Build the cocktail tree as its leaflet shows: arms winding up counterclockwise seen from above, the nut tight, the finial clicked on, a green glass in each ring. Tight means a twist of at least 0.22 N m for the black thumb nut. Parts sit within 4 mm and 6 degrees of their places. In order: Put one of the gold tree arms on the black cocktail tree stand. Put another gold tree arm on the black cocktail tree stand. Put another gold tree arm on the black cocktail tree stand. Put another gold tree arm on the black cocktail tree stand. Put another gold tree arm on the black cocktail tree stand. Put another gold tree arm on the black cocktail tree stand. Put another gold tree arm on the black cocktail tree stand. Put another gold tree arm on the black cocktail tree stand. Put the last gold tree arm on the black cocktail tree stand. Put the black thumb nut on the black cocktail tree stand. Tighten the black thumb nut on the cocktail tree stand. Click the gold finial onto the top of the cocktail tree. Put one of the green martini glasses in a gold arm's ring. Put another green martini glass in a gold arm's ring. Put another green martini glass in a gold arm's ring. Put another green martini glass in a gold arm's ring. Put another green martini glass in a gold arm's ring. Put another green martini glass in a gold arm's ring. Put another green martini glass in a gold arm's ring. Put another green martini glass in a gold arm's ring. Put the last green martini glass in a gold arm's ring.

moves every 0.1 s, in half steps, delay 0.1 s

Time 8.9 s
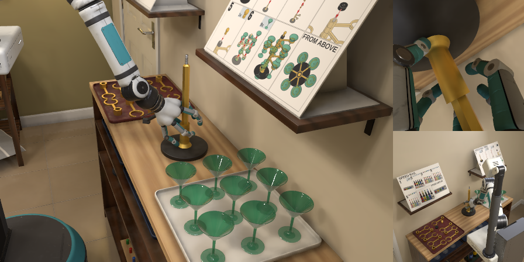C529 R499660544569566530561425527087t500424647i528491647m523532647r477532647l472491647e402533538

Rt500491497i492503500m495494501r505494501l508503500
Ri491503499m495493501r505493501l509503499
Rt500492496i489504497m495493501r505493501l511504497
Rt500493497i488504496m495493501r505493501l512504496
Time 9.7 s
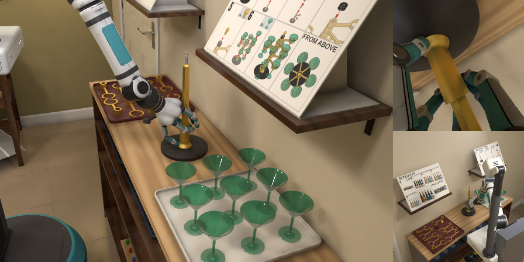C529 R500660544569566530561425527063t500422645i510498645m512517650r488517650l490498645e402533538

Rt500498502i490501495m493490495r507490495l510500495
R496504499
R490500497
R485496493
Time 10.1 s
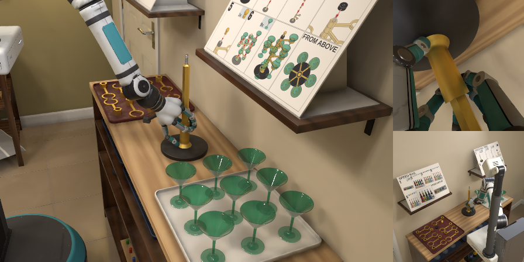C529 R500660544568567530561426527051t500422648i509498646m507510647r493510647l491497646e402533538

R478492491
R472488489t500506497
R465488485t500503495
R459488481t500505497
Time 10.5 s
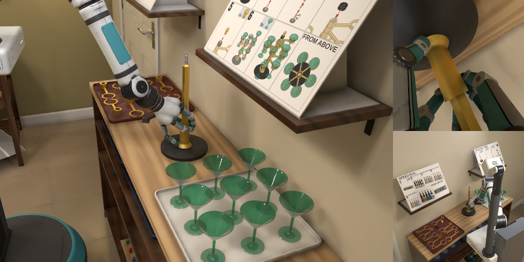C529 R499659544569566530560425527050t500423648i510498647m507509647r494509647l488498647e401531537

R459490481t500501500
R463490481
R474492486t500500502
hold
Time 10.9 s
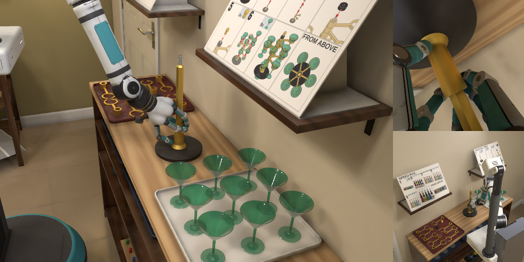C529 R494658541569565531560424526047t500427645i512497648m507509647r494508647l486498648e399529535

hold
hold
Ri508498501m504507501r496507501l492498501
hold
Ri508497500m505507500r495507500l492497500
